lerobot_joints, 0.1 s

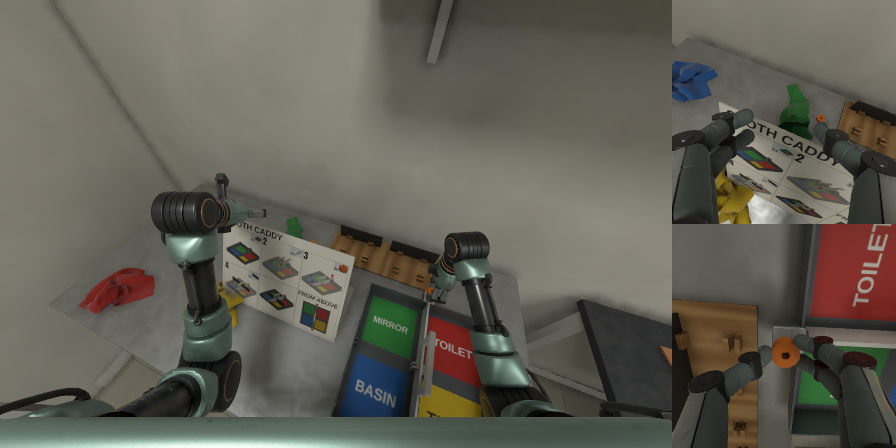R joints 6 14 107 16 -112 -161, 435 -301 895, 0 0 -100, -97 26 0, 20, tips 0 -19 145, 12 17 146, -12 19 147. L joints 16 0 132 0 -104 90, 545 238 1127, 69 0 -72, 0 -100 0, 59, tips 0 39 146, 12 -38 147, -12 -38 147. Torso joints 796. Base. Head 0 49. Camera 132 0 1555, 66 0 -75, 0 -100 0
{"right_j1.pos": 5.5, "right_j2.pos": 14.4, "right_j3.pos": 106.9, "right_j4.pos": 15.6, "right_j5.pos": -111.8, "right_j6.pos": -160.6, "right_grip.pos": 16, "right_thumb_x.pos": 0.0, "right_thumb_y.pos": -18.9, "right_thumb_z.pos": 145.1, "right_index_x.pos": 11.5, "right_index_y.pos": 17.2, "right_index_z.pos": 146.1, "right_middle_x.pos": -11.5, "right_middle_y.pos": 18.9, "right_middle_z.pos": 146.5, "left_j1.pos": 16.0, "left_j2.pos": 0.4, "left_j3.pos": 131.9, "left_j4.pos": 0.4, "left_j5.pos": -103.9, "left_j6.pos": 90.2, "left_grip.pos": 47, "left_thumb_x.pos": 0.0, "left_thumb_y.pos": 38.7, "left_thumb_z.pos": 145.8, "left_index_x.pos": 11.5, "left_index_y.pos": -37.9, "left_index_z.pos": 146.7, "left_middle_x.pos": -11.5, "left_middle_y.pos": -37.9, "left_middle_z.pos": 146.7, "t1.pos": 796.0, "forward.pos": 0.0, "left.pos": 0.0, "turn_left.pos": 0.0, "pan.pos": 0.0, "tilt.pos": 48.6}

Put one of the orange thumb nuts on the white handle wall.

{"right_j1.pos": 5.2, "right_j2.pos": 14.5, "right_j3.pos": 106.7, "right_j4.pos": 15.7, "right_j5.pos": -111.1, "right_j6.pos": -160.6, "right_grip.pos": 4, "right_thumb_x.pos": 0.0, "right_thumb_y.pos": -11.8, "right_thumb_z.pos": 142.7, "right_index_x.pos": 11.5, "right_index_y.pos": 13.2, "right_index_z.pos": 144.9, "right_middle_x.pos": -11.5, "right_middle_y.pos": 13.4, "right_middle_z.pos": 144.8, "left_j1.pos": 16.0, "left_j2.pos": 0.4, "left_j3.pos": 131.9, "left_j4.pos": 0.4, "left_j5.pos": -103.9, "left_j6.pos": 90.2, "left_grip.pos": 48, "left_thumb_x.pos": 0.0, "left_thumb_y.pos": 38.2, "left_thumb_z.pos": 145.8, "left_index_x.pos": 11.5, "left_index_y.pos": -38.2, "left_index_z.pos": 146.7, "left_middle_x.pos": -11.5, "left_middle_y.pos": -38.2, "left_middle_z.pos": 146.7, "t1.pos": 796.0, "forward.pos": 0.1, "left.pos": 0.0, "turn_left.pos": 0.0, "pan.pos": 0.0, "tilt.pos": 48.6}
